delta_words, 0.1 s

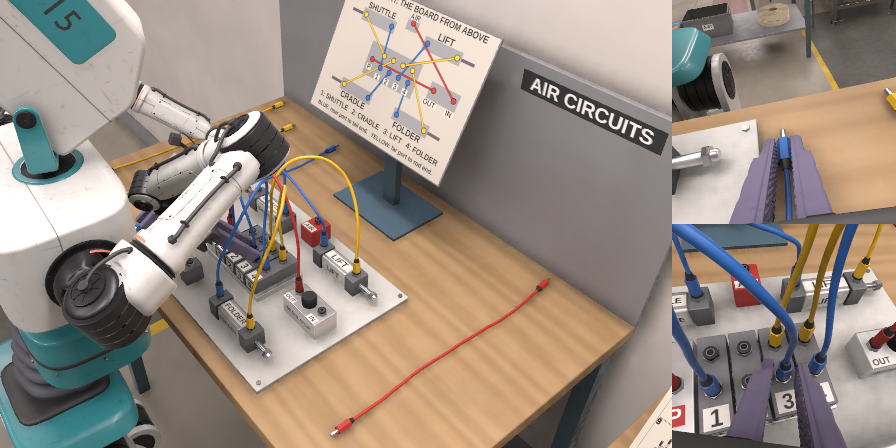R -174 920 1026, 63 75 22, 32 0 -95, 23. L -442 993 1203, -67 58 -46, -56 0 83, 15. Base. Camera 1000, 0 64 77, 100 0 0

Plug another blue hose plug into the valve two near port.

R left 12 up 17 near 4 L down 1 away 1 tipaway 0 close 15
